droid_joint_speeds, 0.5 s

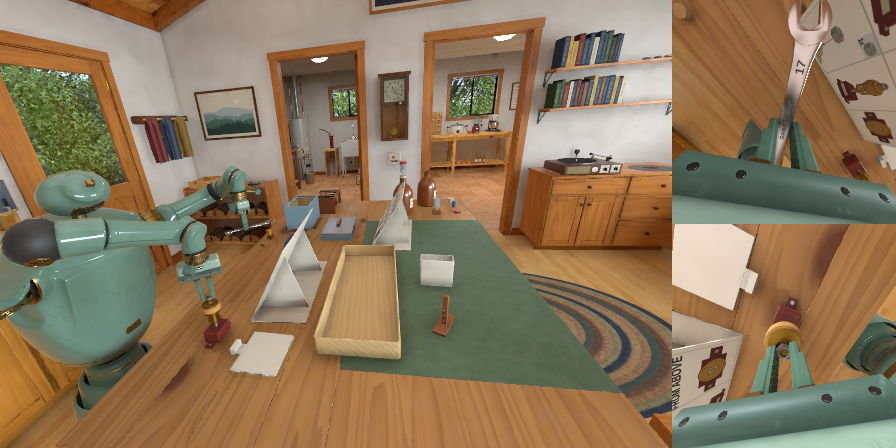R joints 138 7 -119 90 149 -83 143, 507 -7 154, 0 0 -100, -79 -61 0, 16. L joints 132 71 -94 112 159 -137 138, 443 366 229, 0 0 -100, 69 -73 0, 16. Torso joints 208. Base. Camera 1073 -623 630, -22 91 -36, 98 20 -8

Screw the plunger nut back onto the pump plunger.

[0.00, 0.00, 0.00, 0.00, 0.00, 0.01, 0.00, 0.70, 0.00, 0.00, 0.00, 0.00, 0.00, 0.00, 0.00, 1.00, 0.000, 0.000, 0.000, 0.000]
